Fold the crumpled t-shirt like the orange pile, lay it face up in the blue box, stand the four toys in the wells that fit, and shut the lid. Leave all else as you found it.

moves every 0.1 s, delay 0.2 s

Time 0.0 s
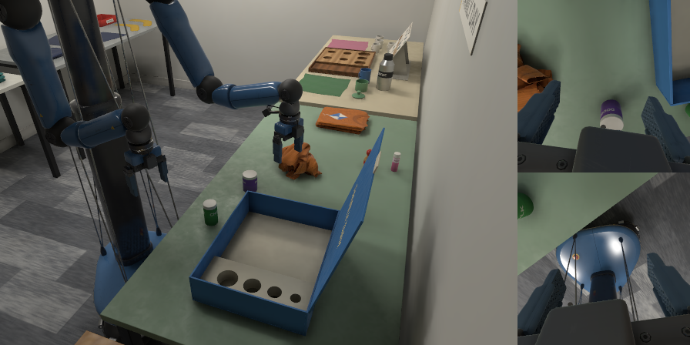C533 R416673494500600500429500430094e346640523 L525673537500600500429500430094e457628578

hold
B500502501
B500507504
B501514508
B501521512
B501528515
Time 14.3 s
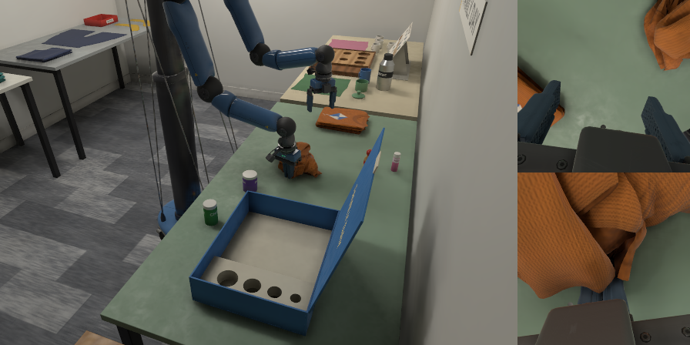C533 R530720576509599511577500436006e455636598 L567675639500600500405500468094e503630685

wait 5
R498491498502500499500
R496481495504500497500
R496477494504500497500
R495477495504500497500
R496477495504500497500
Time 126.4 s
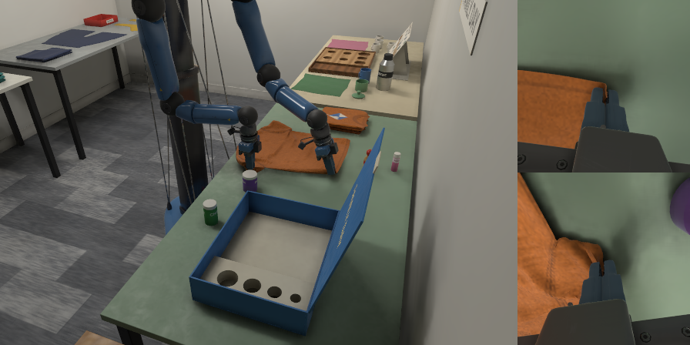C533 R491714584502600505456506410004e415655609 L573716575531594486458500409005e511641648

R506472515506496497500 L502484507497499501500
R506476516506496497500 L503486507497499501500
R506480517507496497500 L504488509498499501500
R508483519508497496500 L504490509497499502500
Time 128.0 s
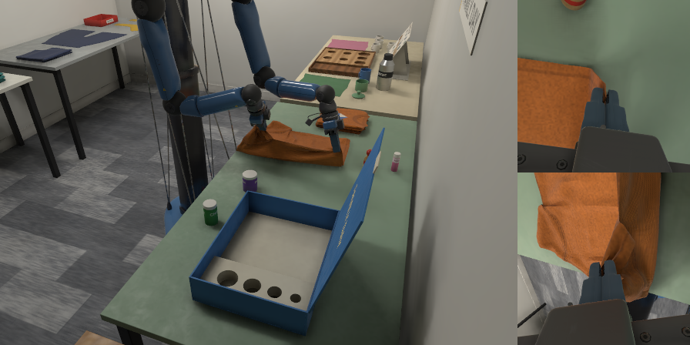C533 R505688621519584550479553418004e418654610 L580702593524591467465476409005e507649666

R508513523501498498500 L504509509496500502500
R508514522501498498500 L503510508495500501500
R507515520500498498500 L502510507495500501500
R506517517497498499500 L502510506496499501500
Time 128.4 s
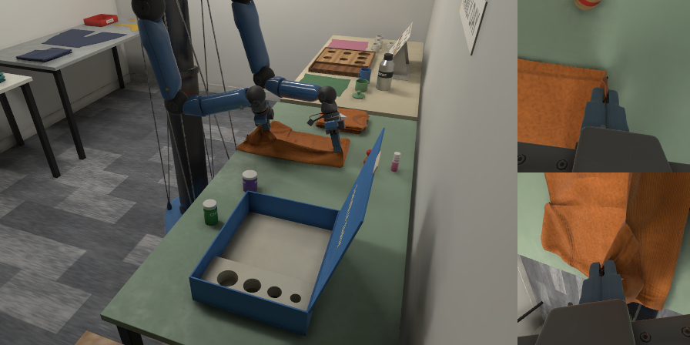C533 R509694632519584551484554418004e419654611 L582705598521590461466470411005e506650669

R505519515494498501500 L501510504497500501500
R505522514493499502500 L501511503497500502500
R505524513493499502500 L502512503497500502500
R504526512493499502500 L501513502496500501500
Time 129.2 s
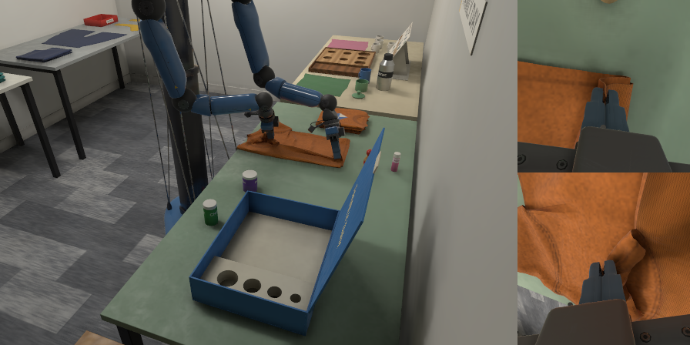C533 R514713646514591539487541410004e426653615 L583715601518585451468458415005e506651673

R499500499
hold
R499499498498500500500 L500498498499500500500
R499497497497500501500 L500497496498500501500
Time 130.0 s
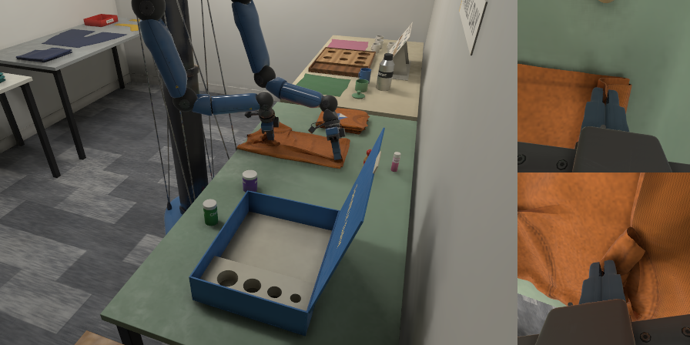C533 R514713645514593535487537408004e427653615 L583715600517584449468456416005e507650672

R499504497497500502500 L499505497497500501500
R499506498497500502500 L499506498497500501500
L500504499
R500501500499500500500
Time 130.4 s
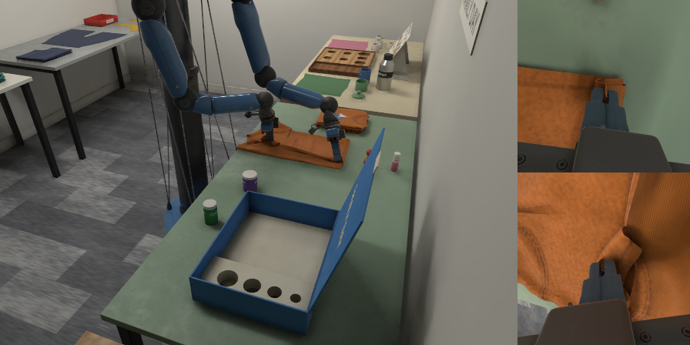C533 R513715643512594531486532406004e427652615 L583716598515582445469452418005e508650672

hold
hold
hold
R500500500500500500526 L500501500500500500519
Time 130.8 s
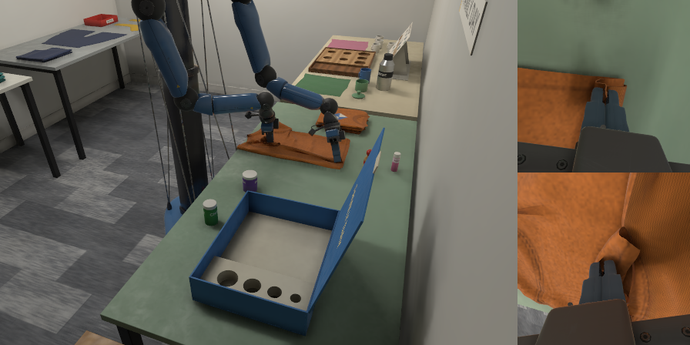C533 R513716643511595529486530406004e428652616 L583717598515582444469450419005e508650672

hold
hold
hold
hold
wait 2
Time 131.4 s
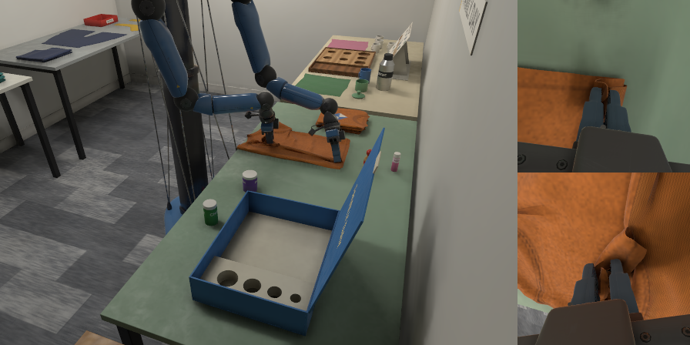C533 R513716643511595529486530406024e428652616 L583717598515581444469450419014e508650672

hold
R500496499500500500505 L499502502500500501505
R499488497 L497495506
R499481494500500500510 L496488511501500500504
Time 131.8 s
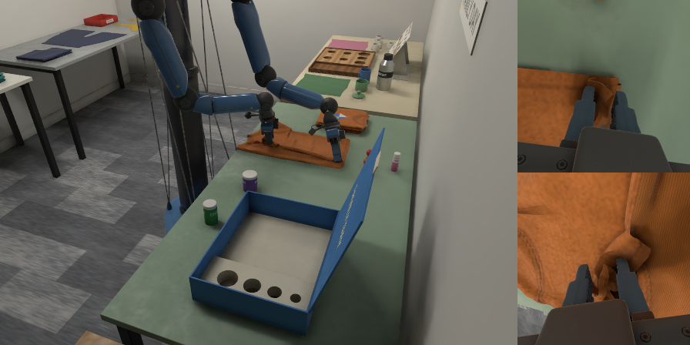C533 R513715643511595529486530406030e428652616 L583716597515581444469450419026e508650672

R497476492 L496479515
R496475491 L496476518502501499503
R495479491499499500500 L496479520507503498500
R495483490497498501500 L497482522511504497503
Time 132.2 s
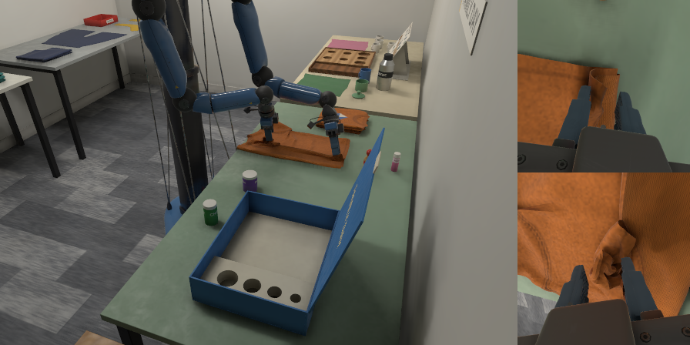C533 R512707640511595529486530406040e426653615 L581710603515582445469451419033e504652675

R495486489497498501500 L497483524513505496500
R496486488497499501503 L498484526514505496503
R494487488497499501500 L498484527514505496500
R494488487498499501504 L498484529513505496503
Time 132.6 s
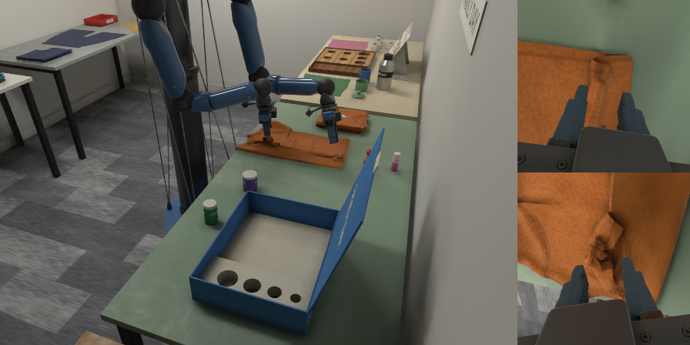C533 R510699635510596526488527404040e425653614 L580701613516589458461466414039e501653677

R493490486498499501500 L498484532513505496500
R493492486497498501500 L498485534514505496503
R492494485497498501500 L499486535514505496500
R493496487498499500500 L499488531511505497500
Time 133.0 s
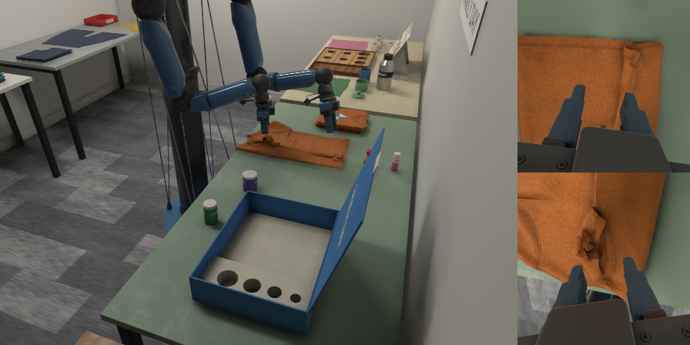C533 R507694629508597522489523403044e424653613 L579694627520595475453487413045e499653679

R496499493 L499493516506503499500
R499500498499500500500 L500498504
hold
hold
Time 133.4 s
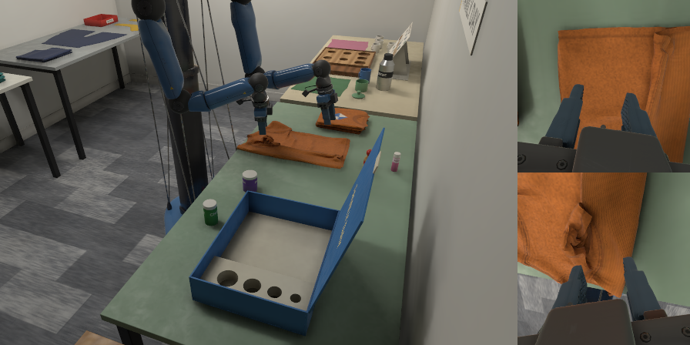C533 R505693625508598520490520403044e422654613 L578690637522597486448500414045e497654681

B500500501
B500501508
B500501518
B500502529
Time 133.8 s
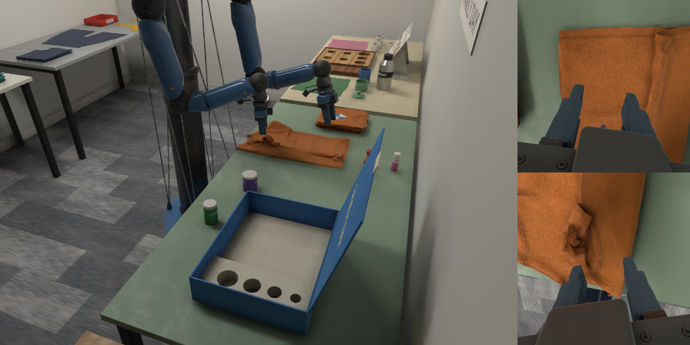C533 R505693625508598519491520402044e423653613 L579690638522597487448500414045e497654680

B500502538
B500503548
B500503556
B500504562
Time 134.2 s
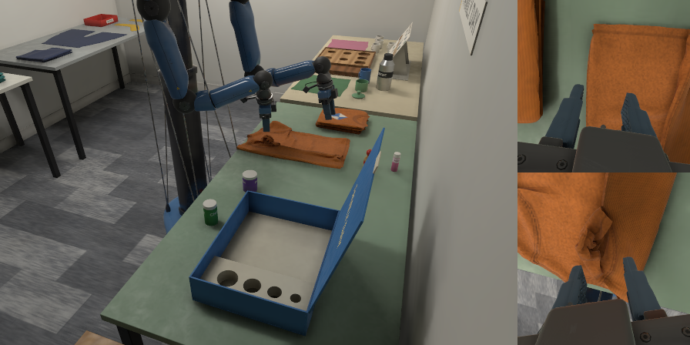C533 R509693633506598520500520402044e427653613 L581690653523597489457500410045e496654686

B500504568
B500504572
B500504576
B500505577
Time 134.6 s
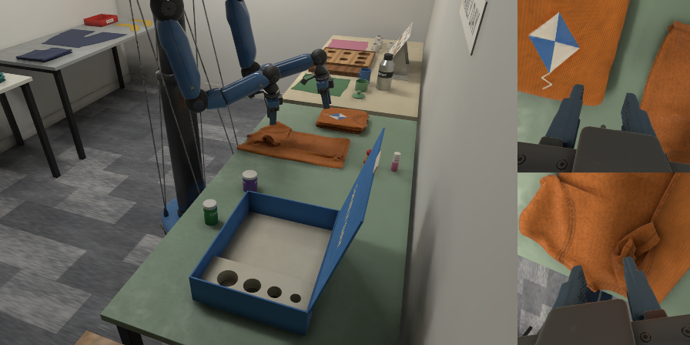C533 R515693648502598521517520404044e438653614 L582690680525597493473500404045e492654700

B500505577
B500504575
B500504572
B500504568
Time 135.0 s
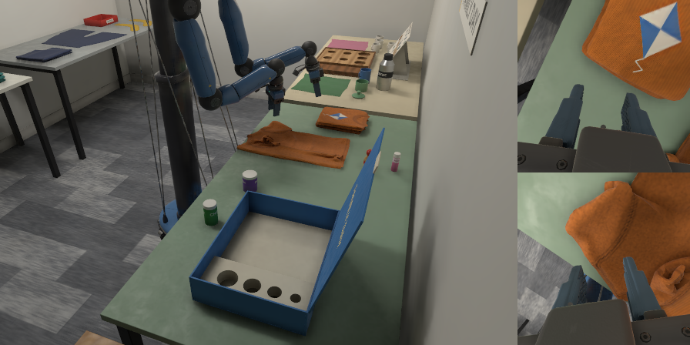C533 R517693673497598520542520412044e452653619 L574690722525597500500500400045e483654715

B500504563
B500503556
B500503548
B500502539
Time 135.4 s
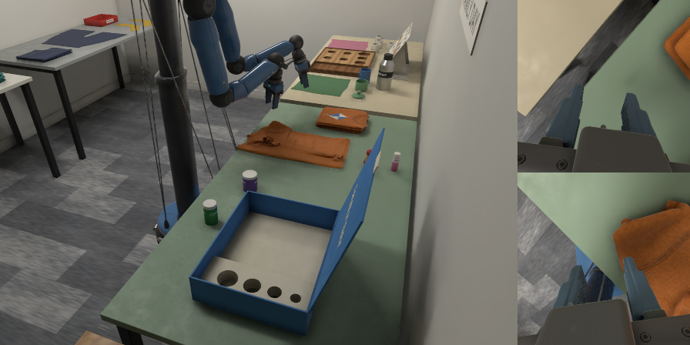C533 R515693692492598519559520422044e462653626 L560690751525597505520500402045e472654726

B500502529
B500501518
B500501508
hold
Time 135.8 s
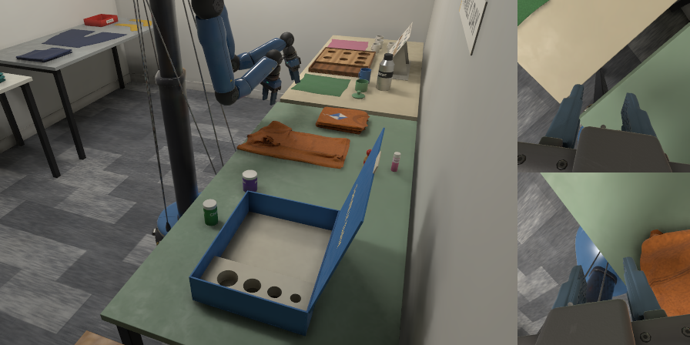C533 R512693702490598518568520429044e467653631 L551690766524597508531500405045e465654732

hold
R500501492499505500500 L498502492500508499500
R501502484498511501500 L496504484499515499500
R501502480498512501500 L495504481499517499500
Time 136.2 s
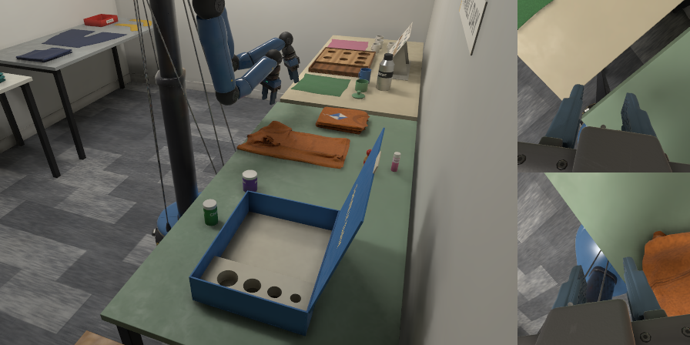C533 R512693702490598518568520429044e468653632 L550690766525597508530500405045e464654732

R501502480498512501500 L496504481499518498500
R501502481498512501500 L495505481498518498500
R501502481497512501500 L495505481498517498500
R501502481497512501500 L495504482499517498500
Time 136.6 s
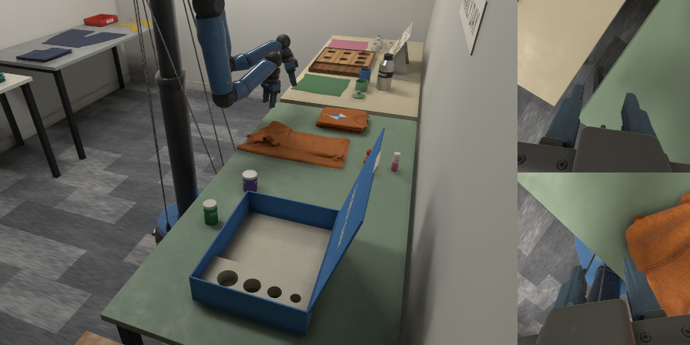C533 R512694693492598517553518417044e465654627 L548692758528596499504498400045e460654730

R501502481498513501497 L495504482499518499500
R501502481498512501500 L495504481499518499500
R501502481498512501500 L495505481499517498497
R501502481497512501500 L495505481499517498500
